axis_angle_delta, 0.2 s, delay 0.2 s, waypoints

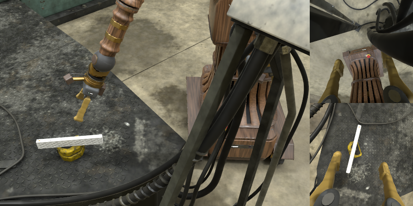R 399 -629 462, 8 -47 -88, -99 -16 0, 99. L 427 -57 575, 0 0 -100, 0 -100 0, 100. Camera 1260 -328 1252, -75 -4 -66, -5 100 0

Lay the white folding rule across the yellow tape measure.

done
